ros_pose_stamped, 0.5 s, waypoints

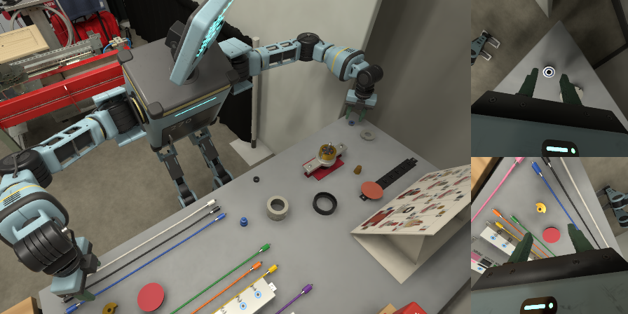R 536 -503 182, 0 0 -100, -90 44 0, 70. L 442 608 40, 0 0 -100, 82 57 0, 44. Base. Camera 921 -314 884, -54 34 -77, 57 82 -4
right_pose: {position: {x: 0.5364, y: -0.5029, z: 0.1815}, orientation: {x: -0.529, y: 0.849, z: 0.000, w: 0.000}}
right_gripper: {position: 0.0697}
left_pose: {position: {x: 0.4418, y: 0.6080, z: 0.0396}, orientation: {x: 0.466, y: 0.885, z: 0.000, w: 0.000}}
left_gripper: {position: 0.0438}
base: {forward: 0.0000, left: 0.0000, turn_left: 0.000}

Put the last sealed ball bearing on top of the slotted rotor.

right_pose: {position: {x: 0.5361, y: -0.5029, z: 0.1816}, orientation: {x: -0.529, y: 0.849, z: 0.000, w: 0.000}}
left_pose: {position: {x: 0.4423, y: 0.6058, z: 0.0149}, orientation: {x: 0.466, y: 0.885, z: 0.000, w: 0.000}}
base: {forward: 0.0001, left: 0.0001, turn_left: 0.000}
